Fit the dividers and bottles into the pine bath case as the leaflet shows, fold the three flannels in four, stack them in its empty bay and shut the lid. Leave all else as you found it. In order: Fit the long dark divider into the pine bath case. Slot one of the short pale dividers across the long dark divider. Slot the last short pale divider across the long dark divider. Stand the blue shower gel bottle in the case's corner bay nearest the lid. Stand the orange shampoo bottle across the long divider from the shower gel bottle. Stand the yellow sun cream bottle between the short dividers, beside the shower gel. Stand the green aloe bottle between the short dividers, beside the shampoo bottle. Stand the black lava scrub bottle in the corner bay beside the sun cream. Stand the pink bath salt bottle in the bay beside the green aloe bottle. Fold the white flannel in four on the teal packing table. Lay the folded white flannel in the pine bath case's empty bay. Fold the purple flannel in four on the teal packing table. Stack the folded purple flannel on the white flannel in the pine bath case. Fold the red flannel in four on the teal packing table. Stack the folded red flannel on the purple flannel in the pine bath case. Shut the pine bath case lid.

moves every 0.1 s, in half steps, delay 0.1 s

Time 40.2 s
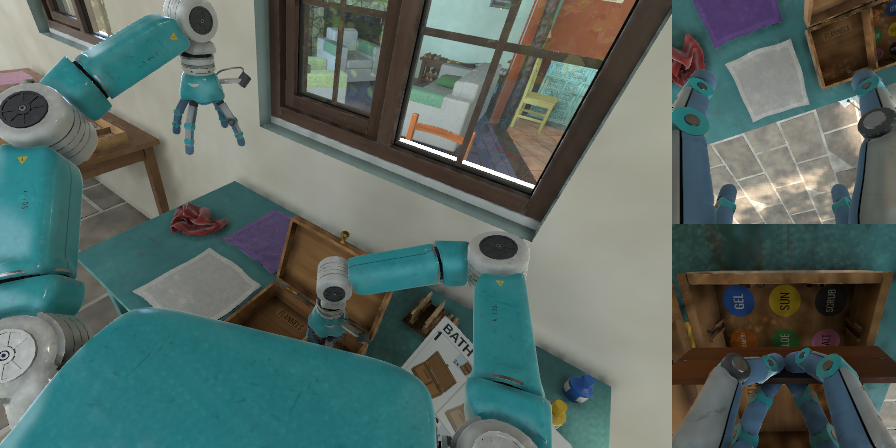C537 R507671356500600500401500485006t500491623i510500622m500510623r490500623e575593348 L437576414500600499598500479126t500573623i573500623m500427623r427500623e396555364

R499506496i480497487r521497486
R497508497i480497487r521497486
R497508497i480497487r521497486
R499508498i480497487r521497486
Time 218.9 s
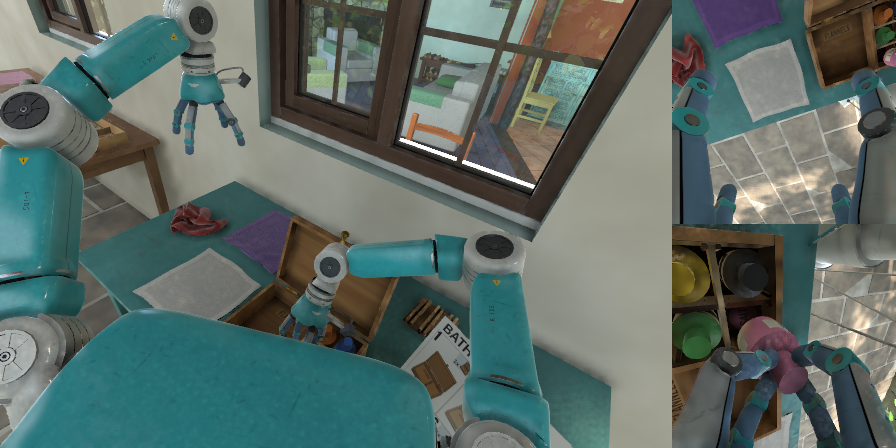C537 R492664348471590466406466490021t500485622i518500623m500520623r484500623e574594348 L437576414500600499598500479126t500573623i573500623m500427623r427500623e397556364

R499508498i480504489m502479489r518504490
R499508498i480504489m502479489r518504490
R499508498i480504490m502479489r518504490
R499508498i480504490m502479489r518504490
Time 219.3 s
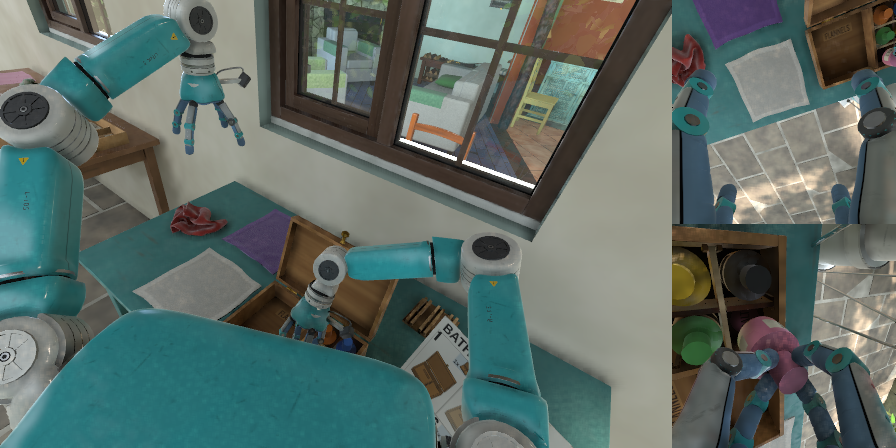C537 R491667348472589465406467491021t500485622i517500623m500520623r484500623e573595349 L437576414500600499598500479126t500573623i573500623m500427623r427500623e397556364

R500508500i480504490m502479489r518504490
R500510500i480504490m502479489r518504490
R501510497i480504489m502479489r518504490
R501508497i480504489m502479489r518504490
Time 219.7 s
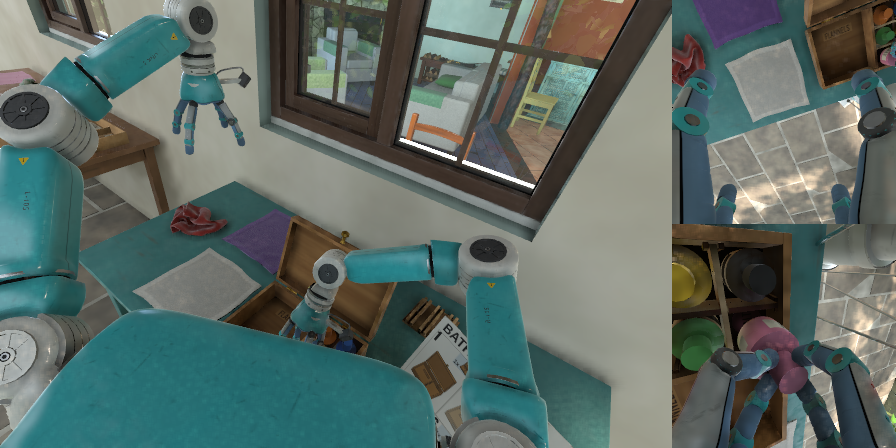C537 R491669348472589465406467491021t500485622i518500623m500520623r484500623e573597349 L437576414500600499598500479126t500573623i573500623m500427623r427500623e397556364

R499508498i480505489m502479489r518504490
R499508498i480505490m502479489r518505490
R499508498i480505490m502479489r518505490
R499508498i480505490m502479489r518505490
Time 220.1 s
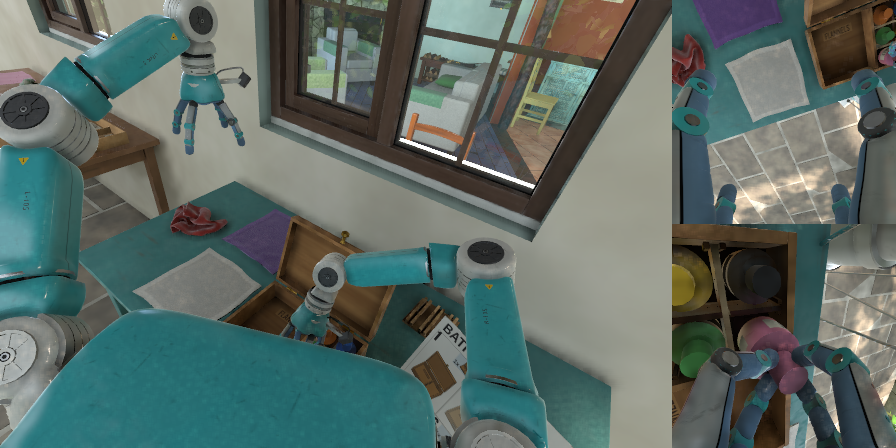C537 R492672348472589465406467491021t500485622i517500623m500520623r484500623e573598349 L437576414500600499598500479126t500573623i573500623m500427623r427500623e397556364

R499508498i480505490m502479489r518505490
R499508498i480505490m502479489r518505490
R499508498i480505489m502479489r518505490
R499510498i480505489m502479489r518505490
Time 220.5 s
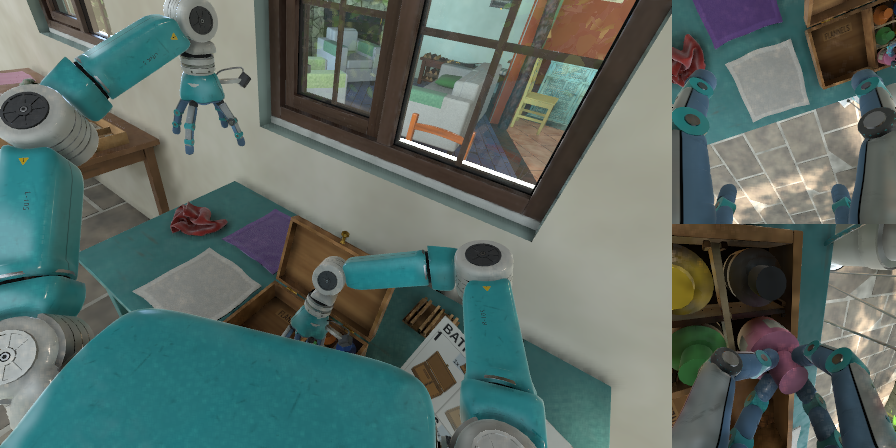C537 R492674348472589465406467490021t500485622i518500623m500520623r484500623e572600349 L437576414500600499598500479126t500573623i573500623m500427623r427500623e397556364

R499510498i480505489m502479489r518505490
R499508498i480505490m502479489r518505490
R502508499i480505490m502479489r518505490e498502501
R502508499i480505490m502479489r518505490e498500501
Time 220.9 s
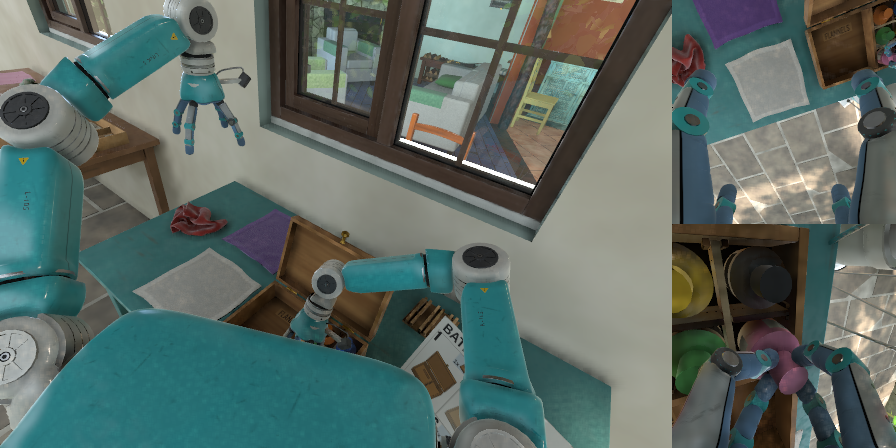C537 R491677348472589465406467490021t500485622i517500623m500520623r484500623e572602350 L437576414500600499598500479126t500573623i573500623m500427623r427500623e397556364

R499508498i480505490m502479489r518505490
R499508498i480505490m502479489r518505490
R499508498i480505490m502479489r518505490
R499508498i480505489m502479489r517505490
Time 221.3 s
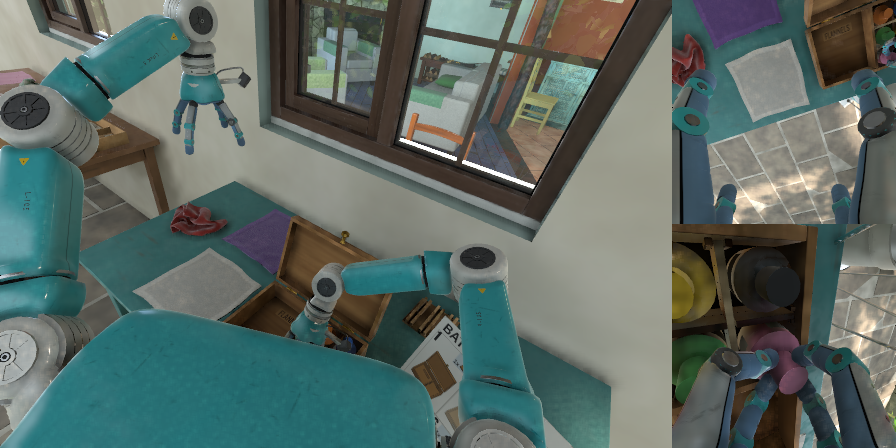C537 R492679348472589465406467491021t500485622i518500623m500520623r484500623e572602350 L437576414500600499598500479126t500573623i573500623m500427623r427500623e397556364

R499510498i480505489m502479489r517505490
R499510498i480505489m502479489r517505490
R499508498i480505490m502479489r517505490
R499508498i480505490m502479489r517505491
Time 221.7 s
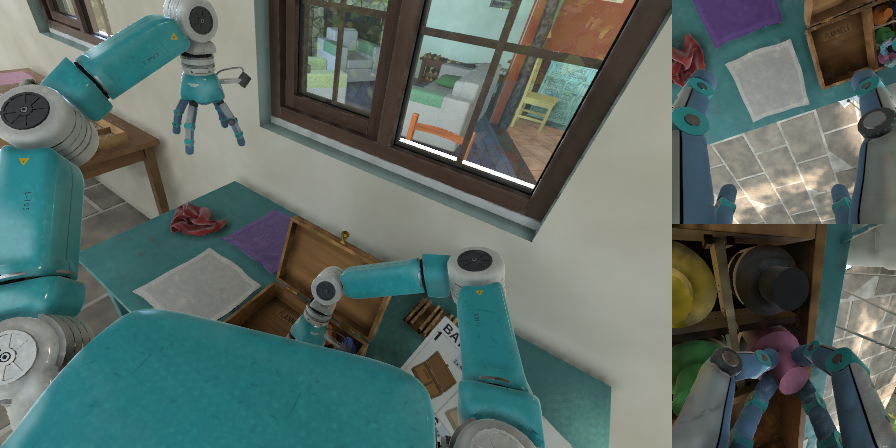C537 R491682348472589465406467490021t500485622i517500623m500520623r484500622e571604350 L437576414500600499598500479126t500573623i573500623m500427623r427500623e397556364

R499508498i480505490m502479489r517505491
R502508499i480505490m502479489r517505491
R502508499i480505490m502479489r517505491
R499496498i480505490m502479489r517505491
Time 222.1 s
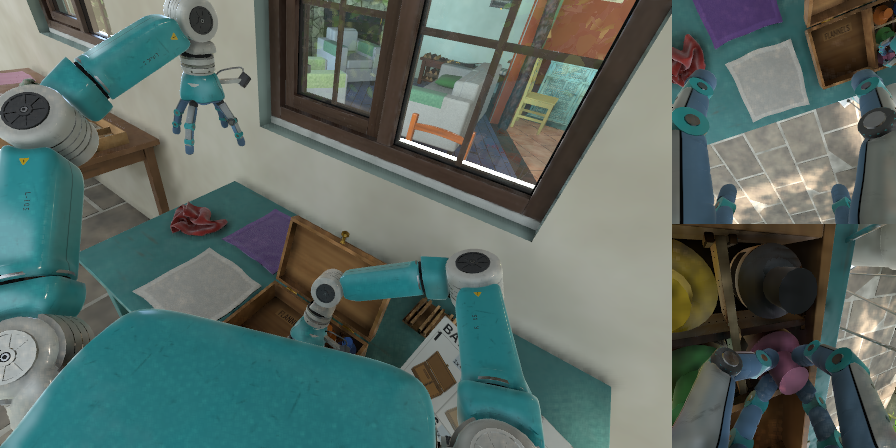C537 R491684348472589465406466490021t500485622i518500623m500520623r484500622e571606350 L437576414500600500598500479126t500573623i573500623m500427623r427500623e397556364

Ri480505490m502479489r517505491
Ri480505490m502479490r517505491
Ri480505489m502479489r517505491
Ri480505489m502479489r517505491
Ri480505489m502479489r517505491
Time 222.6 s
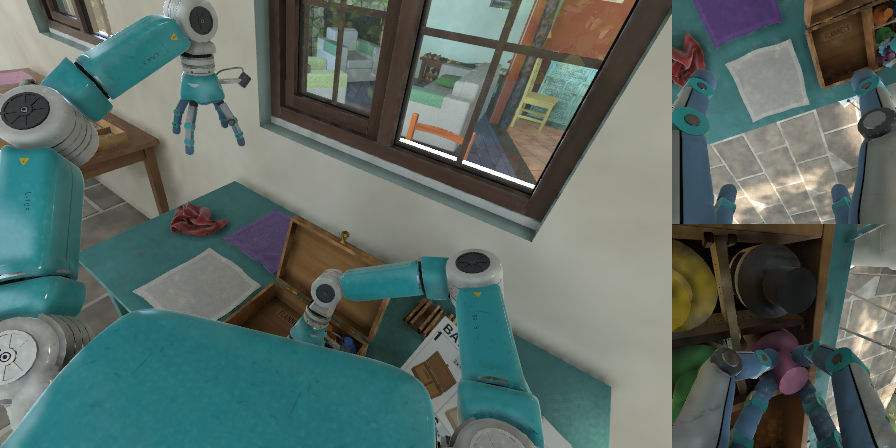C537 R491683348472589465406467490021t500485622i518500623m500520623r484500622e571606350 L437576414500600499598500479126t500573623i573500623m500427623r427500623e397556364

Rt500507496i486503493m502485493r512503494
Rt500502499i496501498m501495498r504501498
Rt500499500i501500500m500501500r499500500
Rt500498500i502500500m500502500r498500500
Rt500497500i503500500m500503500r497500500
Rt500495500i504500500m500504500r496500500
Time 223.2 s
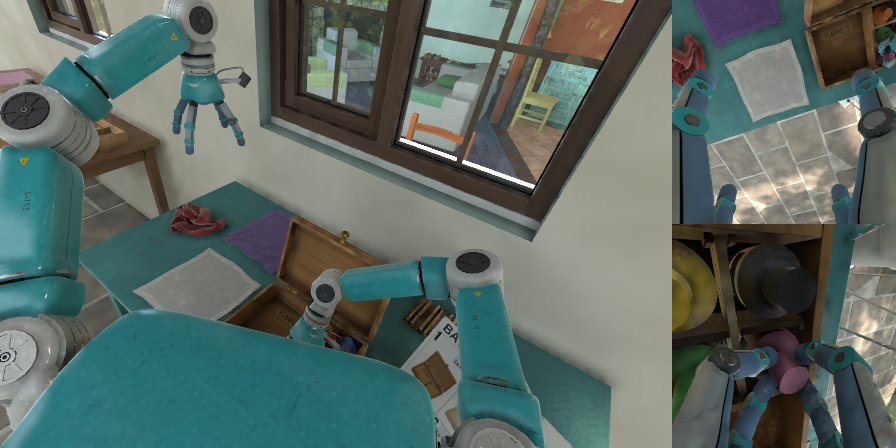C537 R491683348472589465406467490026t500483623i520500623m500522623r482500623e571606350 L437576414500600499598500479126t500573623i573500623m500427623r427500623e397556364

Rt500490500i509500500m500508500r491500500
Ri507500500m500505500
hold
hold
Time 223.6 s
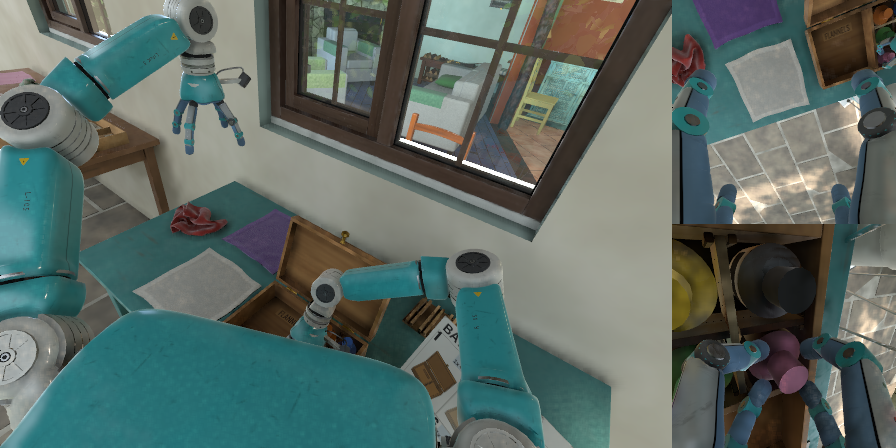C537 R491683348472589465406467490041t500474623i527500623m500528623r475500623e571606350 L437576414500600499598500479126t500573623i573500623m500427623r427500623e397556364

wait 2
R503492501
R505484502
R508470506502500499500
R511456507503500497500
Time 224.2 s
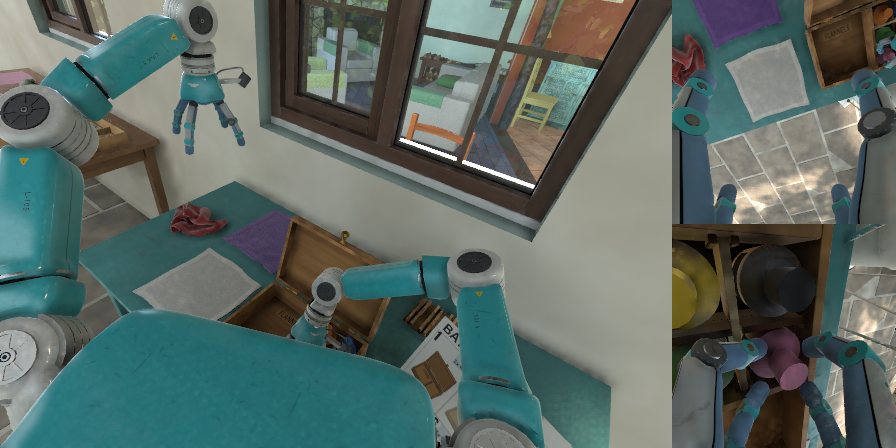C537 R492682348472589465406467490042t500473623i528500623m500528623r473500623e572605350 L437576414500600499598500479126t500573623i573500623m500427623r427500623e397556364

R520440508506500494500
R527428505509500490500e516432490
R534420501514502486500
R539416497519502483500
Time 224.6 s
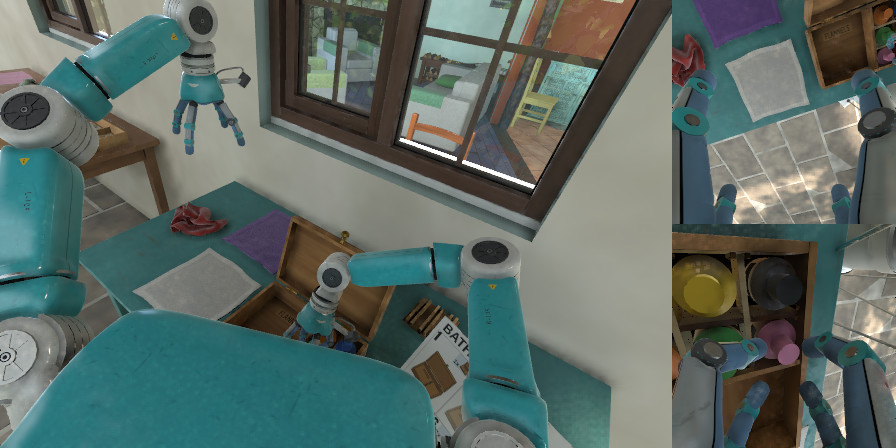C537 R496671350476592470405471489042t500473623i528500623m500528623r473500623e575595348 L437576414500600499598500479126t500573623i573500623m500427623r427500623e397556364

R540414494521500482500
R540416492521500482500
R538414493518500485500e515422465
R533412493513500489500e516428462
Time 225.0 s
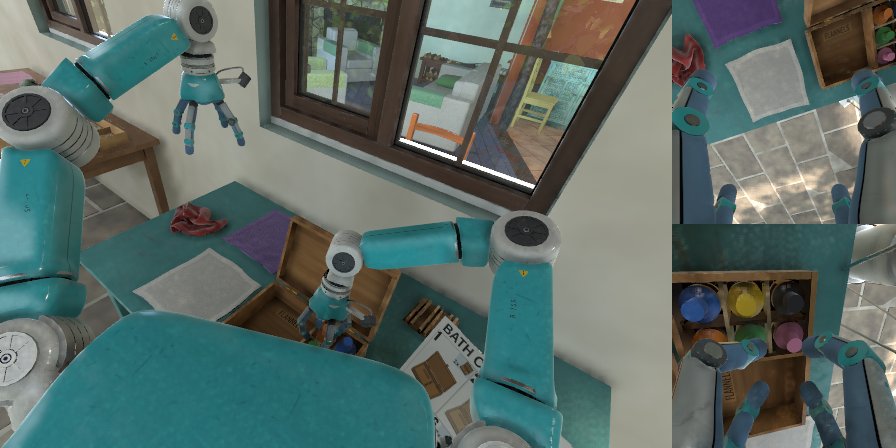C537 R505653350487598484402485487042t500473623i528500623m500528623r473500623e579577343 L437576414500600499598500479126t500573623i573500623m500427623r427500623e397556364

R529410492511500490500
R527410493509500490500
R525414493510500492500
R523420494508500493500
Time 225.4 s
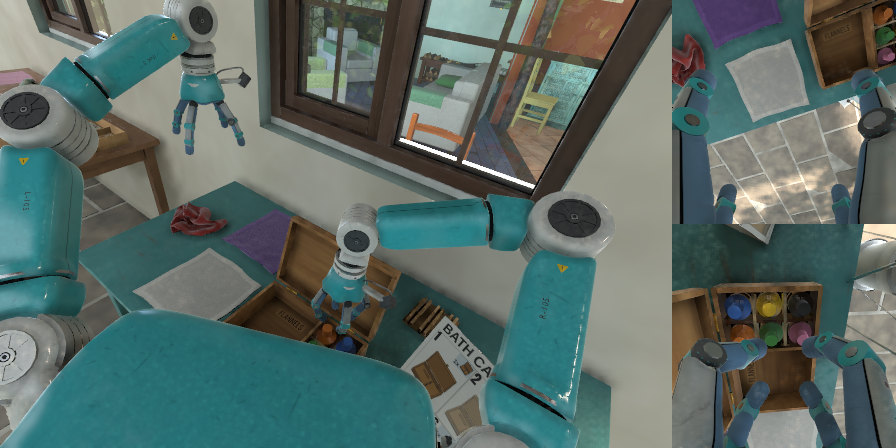C537 R512634349495600493401494486042t500473623i528500623m500528623r473500623e583563334 L437576414500600499598500479126t500573623i573500623m500427623r427500623e397556364

R521432493506500494500e510464467
R515446495505500496500e507470472
R509464497505500496500
R506478498
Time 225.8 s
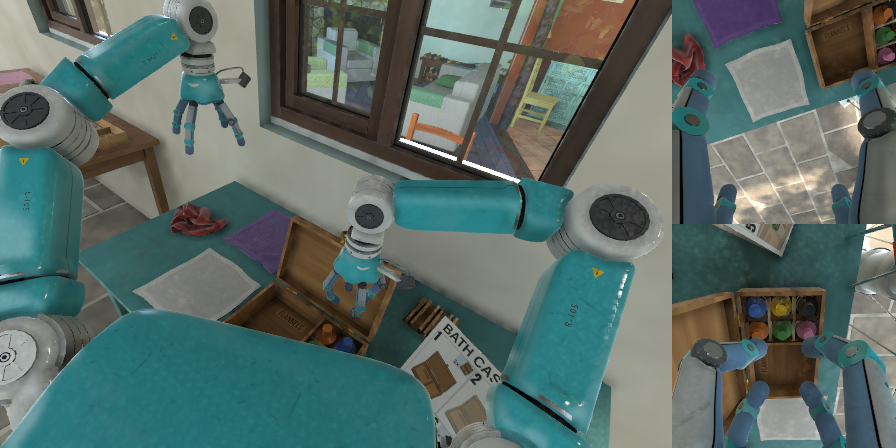C537 R516620348499600499401499486042t500473623i528500623m500528623r473500623e585556327 L437576414500600499598500479126t500573623i573500623m500427623r427500623e397556364

hold
hold
hold
hold
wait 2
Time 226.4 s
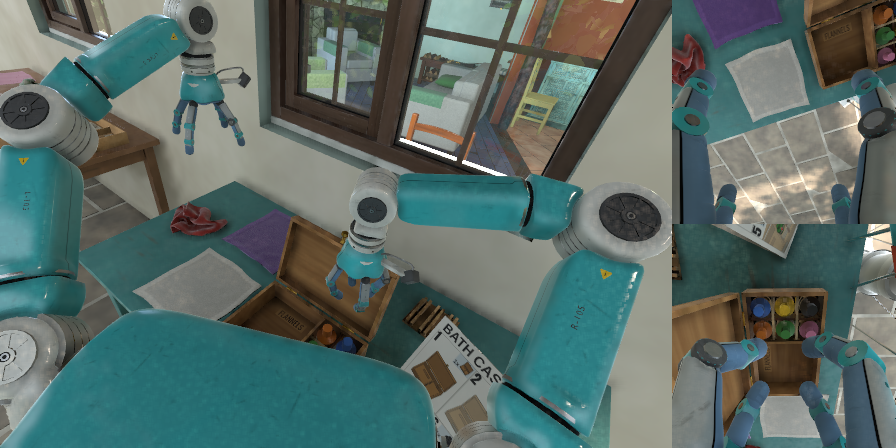C537 R517618349500600500401500486042t500473623i528500623m500528623r473500623e586554326 L437576414500600499598500479126t500573623i573500623m500427623r427500623e397556364

hold
B500500502
B499500507
B497500517
B495500527
L496496493 B493501535
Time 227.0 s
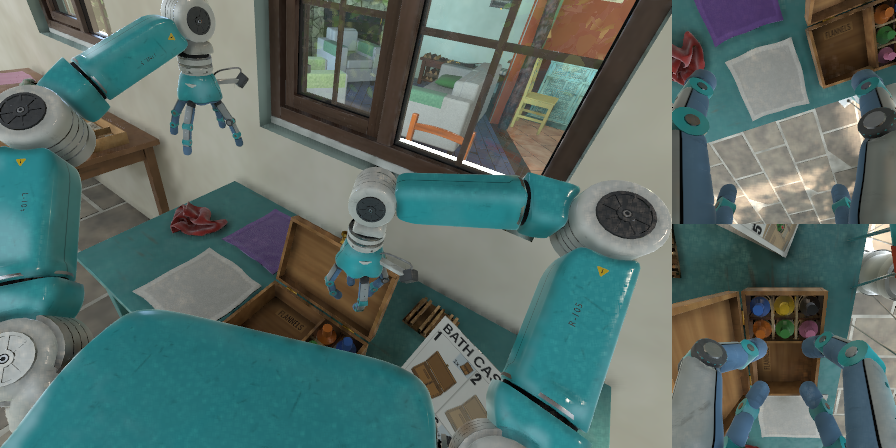C537 R516618349500600500401500484042t500473623i528500623m500528623r473500623e585554327 L435576413500600499598500480126t500573623i573500623m500427623r427500623e395556362

B492502542
B490503551
L498498500 B489504559
R498498500500498500500 B488506568
